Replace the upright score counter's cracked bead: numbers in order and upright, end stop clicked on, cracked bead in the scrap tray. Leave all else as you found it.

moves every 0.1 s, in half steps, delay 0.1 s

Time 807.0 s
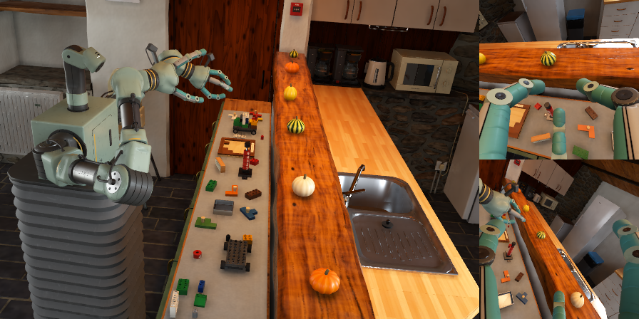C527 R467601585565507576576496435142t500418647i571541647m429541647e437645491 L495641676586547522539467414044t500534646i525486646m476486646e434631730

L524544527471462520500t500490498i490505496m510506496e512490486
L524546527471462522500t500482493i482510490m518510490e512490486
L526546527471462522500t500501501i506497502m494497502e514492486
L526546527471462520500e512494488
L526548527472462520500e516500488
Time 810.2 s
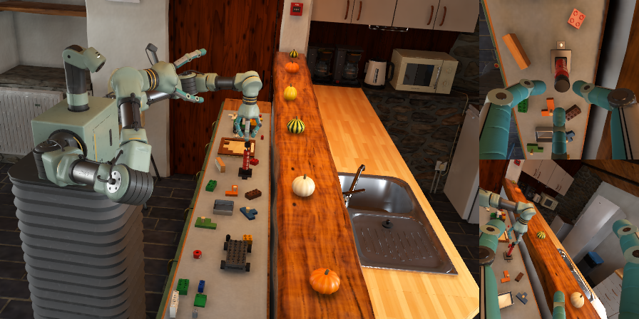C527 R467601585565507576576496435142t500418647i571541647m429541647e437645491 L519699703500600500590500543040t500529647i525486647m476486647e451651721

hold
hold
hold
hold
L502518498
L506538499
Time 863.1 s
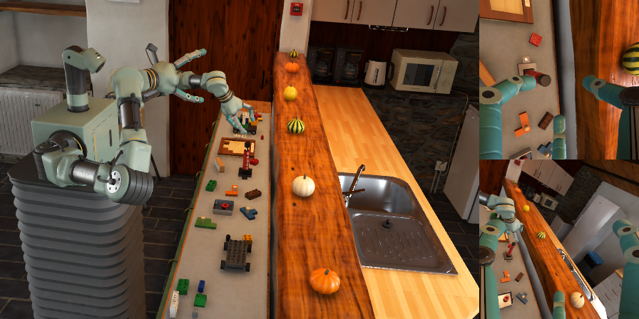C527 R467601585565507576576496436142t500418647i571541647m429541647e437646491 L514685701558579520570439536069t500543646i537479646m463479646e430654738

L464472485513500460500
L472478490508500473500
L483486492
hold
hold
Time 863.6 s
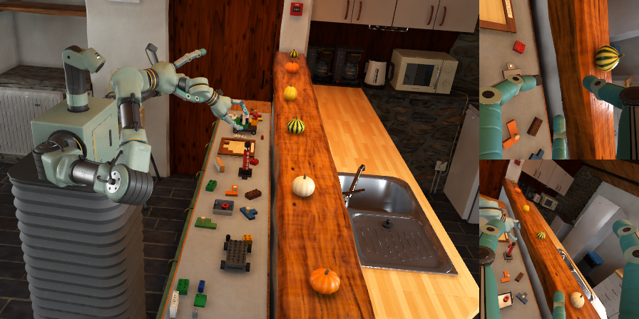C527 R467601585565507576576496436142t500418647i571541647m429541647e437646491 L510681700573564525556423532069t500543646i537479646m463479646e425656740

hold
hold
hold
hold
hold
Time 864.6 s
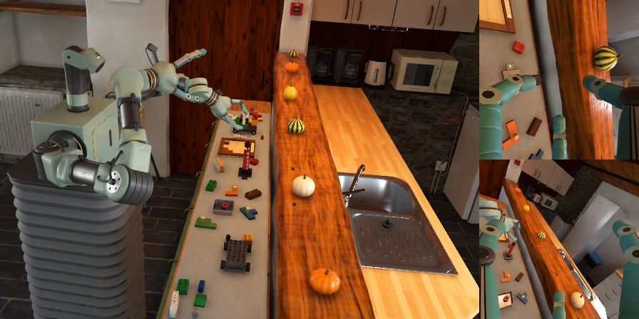C527 R467601585565507576576496436142t500418647i571541647m429541647e437646491 L510681700573563525556423532069t500543646i537479646m463479646e425656740

done
